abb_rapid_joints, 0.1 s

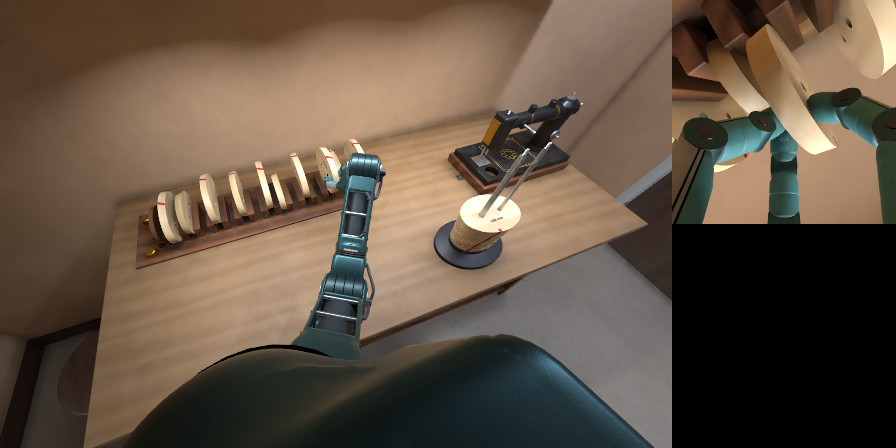R joints 47 36 87 1 -98 -53, 558 -394 129, 85 -14 -52, 53 32 79, 8, tips 0 -5 152, 22 13 152, -5 3 151. Torso joints 610. Base. Head -36 54. Camera 90 -43 695, 48 -35 -81, -59 -81 0
MoveAbsJ [46.8,36.1,87.3,0.8,-97.6,-52.9], vmax, fine, tool0;
g_MoveTo 8.1;
Set_thumb [0.0,-5.5,151.7];
Set_index [22.0,12.7,152.2];
Set_middle [-5.3,3.1,151.0];
Set_torso [609.8];
Set_base [0.0,0.0,0.0];
Set_head [-36.0,53.9];

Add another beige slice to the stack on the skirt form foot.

MoveAbsJ [51.5,30.9,103.6,6.2,-103.9,-53.5], vmax, fine, tool0;
g_MoveTo 32.0;
Set_thumb [0.0,23.2,129.9];
Set_index [-15.6,-9.1,123.6];
Set_middle [27.6,-15.9,119.1];
